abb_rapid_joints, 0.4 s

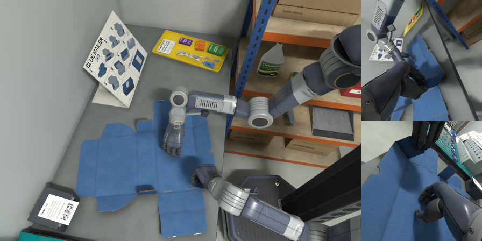R joints 6 36 5 56 31 -91 -87, 538 -177 819, -1 -5 -100, 22 98 -5, 26, tips 15 26 124, 21 68 125, 4 68 125, -12 68 122, -28 70 109. L joints -10 15 -11 94 29 -78 -66, 452 -7 877, 28 2 -96, -11 99 -1, 0, tips 18 -38 124, 21 -51 124, 4 -51 125, -13 -51 123, -27 -50 110. Torso joints 635. Base. Camera 549 269 1760, -2 -52 -85, -100 3 1
T_ROB_R: MoveAbsJ [6.2,35.8,5.0,56.3,31.2,-90.6,-87.1], vmax, fine, tool0;
T_ROB_R: g_MoveTo 26.3;
T_ROB_R: Set_thumb [15.0,26.4,124.2];
T_ROB_R: Set_index [20.6,67.5,125.4];
T_ROB_R: Set_middle [4.3,67.8,125.0];
T_ROB_R: Set_ring [-12.5,68.1,121.6];
T_ROB_R: Set_little [-27.5,70.0,108.9];
T_ROB_L: MoveAbsJ [-9.8,15.1,-10.8,94.3,29.4,-78.2,-65.8], vmax, fine, tool0;
T_ROB_L: g_MoveTo 0.0;
T_ROB_L: Set_thumb [17.9,-37.7,123.6];
T_ROB_L: Set_index [21.3,-50.8,124.4];
T_ROB_L: Set_middle [4.4,-51.2,125.0];
T_ROB_L: Set_ring [-12.9,-50.5,122.8];
T_ROB_L: Set_little [-27.5,-49.6,109.6];
Set_torso [634.7];
Set_base [0.0,0.0,0.0];

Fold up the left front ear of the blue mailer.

T_ROB_R: MoveAbsJ [6.1,35.5,4.6,55.0,30.3,-89.2,-87.5], vmax, fine, tool0;
T_ROB_R: g_MoveTo 33.0;
T_ROB_R: Set_thumb [14.4,26.2,124.3];
T_ROB_R: Set_index [20.2,81.3,127.4];
T_ROB_R: Set_middle [4.4,67.7,125.0];
T_ROB_R: Set_ring [-12.4,67.4,121.6];
T_ROB_R: Set_little [-28.2,69.3,109.6];
T_ROB_L: MoveAbsJ [-11.3,18.0,-7.1,85.3,29.7,-70.4,-73.5], vmax, fine, tool0;
T_ROB_L: Set_thumb [15.6,-52.2,118.3];
T_ROB_L: Set_index [20.2,-44.1,121.6];
T_ROB_L: Set_middle [4.3,-45.8,122.1];
T_ROB_L: Set_ring [-12.5,-45.9,120.6];
T_ROB_L: Set_little [-27.2,-50.3,109.6];
Set_base [0.1,0.0,0.0];
